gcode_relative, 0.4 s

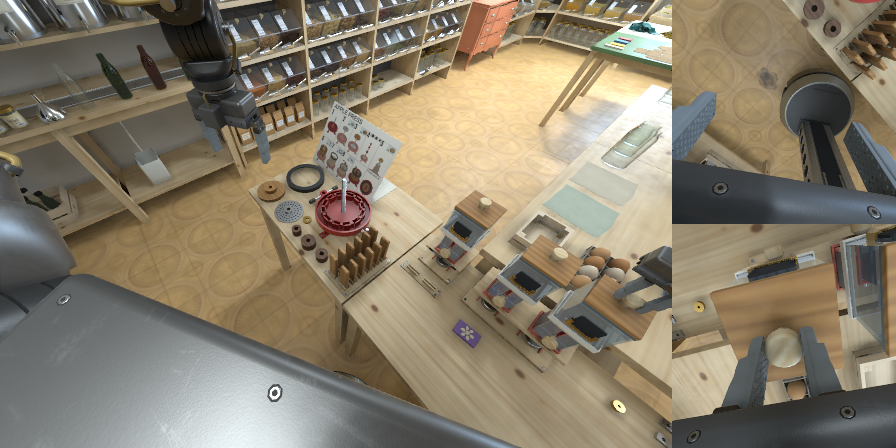R 487 -487 341, 0 0 -100, 57 82 0, 28. L 471 361 509, 0 0 -100, 0 -100 0, 110. Base. Camera 120 24 832, 57 20 -80, 33 -94 0

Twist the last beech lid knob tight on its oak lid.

T1 G91 G1 X0.0 Y0.0 Z0.0 A0.1 B0.0 C-0.1 S43.3
